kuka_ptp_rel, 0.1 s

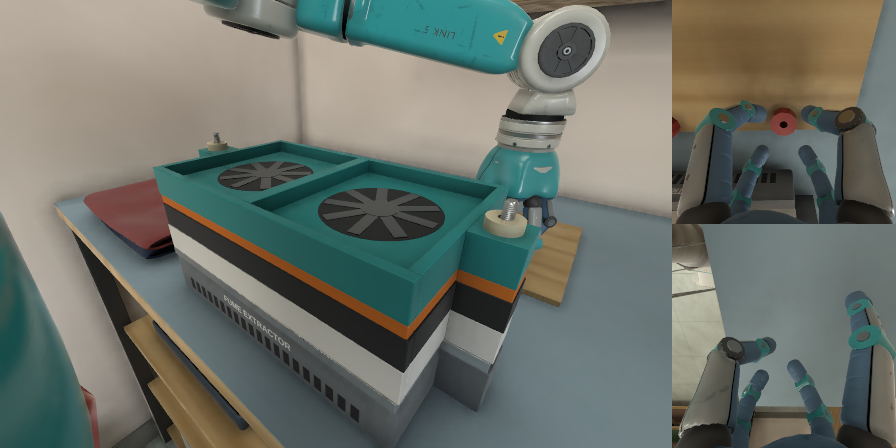R joints 87 44 -59 110 98 -101 121, 398 -115 229, 0 0 -100, 80 -61 0, 20, tips 0 -20 123, 75 0 122, 0 14 124, -32 0 123. L joints 78 41 -81 82 -93 77 17, 515 173 42, -1 0 -100, 77 -64 0, 48, tips 0 30 123, 31 0 123, 0 -30 123, -31 0 123. Torso joints 422. Base. Head 47 27. Camera 140 67 244, 61 65 -45, 73 -68 0

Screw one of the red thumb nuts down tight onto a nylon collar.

R: GRIP(20.6)
L: PTP_REL {A1 -0.07, A2 -0.04, A3 0.03, A4 -0.10, A5 0.06, A6 -0.05, A7 -0.14}
L: GRIP(47.7)
